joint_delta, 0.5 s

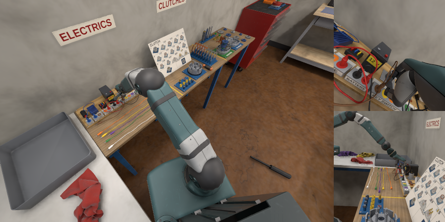R joints -21 55 79 1 0, 729 268 924, 13 5 -99, 93 35 14, 0, tips 16 42 106, 19 49 108, 7 45 63. Torso joints 687. Base. Camera 11 151 1629, 56 -18 -81, -30 -95 0

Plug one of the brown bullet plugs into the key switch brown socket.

R518486594342703509t502488501i498516500m499499509 B500500500
